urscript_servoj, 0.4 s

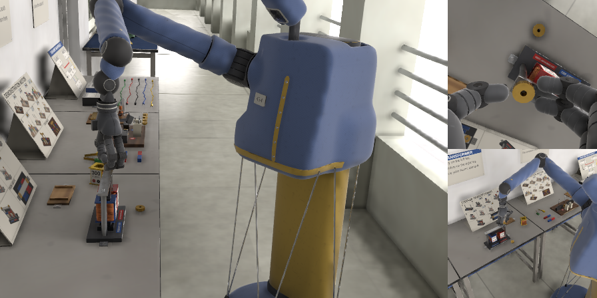R joints 118 29 -114 104 -74 21 83, 755 -117 160, 0 0 -100, 17 99 0, 34, tips 0 -29 159, 15 28 160, -15 28 160. Torso joints 626. Base. Camera 1590 1278 780, -65 -69 -33, -74 68 4
servoj([2.0577, 0.5006, -1.9935, 1.8188, -1.2979, 0.3647, 1.4501])
rq_move(198)
set_thumb([0.000, -0.029, 0.159])
set_index([0.015, 0.028, 0.160])
set_middle([-0.015, 0.028, 0.160])
set_torso([0.626])
set_base([0.000, 0.000, 0.0000])

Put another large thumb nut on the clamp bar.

servoj([2.1091, 0.4783, -2.0680, 1.8264, -1.2329, 0.3955, 0.6659])
rq_move(197)
set_thumb([0.000, -0.029, 0.158])
set_index([0.015, 0.027, 0.160])
set_torso([0.627])
set_base([0.000, 0.000, 0.0001])
